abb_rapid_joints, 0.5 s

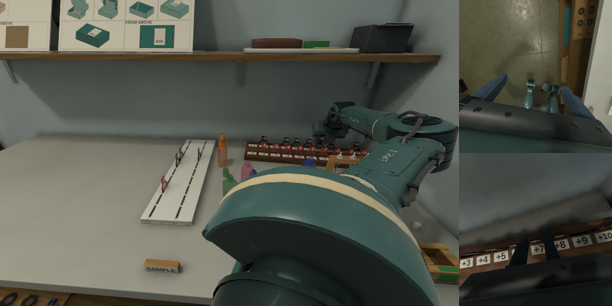R joints 80 126 -95 58 -84 44 10, 7 -903 57, 16 -61 -78, -97 -24 -1, 28. L joints 129 25 -114 69 124 -98 39, 520 169 247, 0 0 -100, 0 -100 0, 110. Torso joints 253. Base. Head -67 29. Camera 65 -83 407, 34 -80 -49, -92 -39 0
T_ROB_R: MoveAbsJ [80.5,126.1,-94.7,58.0,-84.2,44.0,9.8], vmax, fine, tool0;
T_ROB_R: g_MoveTo 28.3;
T_ROB_L: MoveAbsJ [128.8,24.9,-113.6,69.0,124.1,-97.9,39.2], vmax, fine, tool0;
T_ROB_L: g_MoveTo 110.0;
Set_torso [252.6];
Set_base [0.0,0.0,0.0];
Set_head [-66.8,29.2];

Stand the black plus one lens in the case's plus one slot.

T_ROB_R: MoveAbsJ [78.0,126.6,-90.7,58.0,-83.4,46.5,8.8], vmax, fine, tool0;
T_ROB_R: g_MoveTo 32.3;
Set_base [0.0,-0.1,0.0];
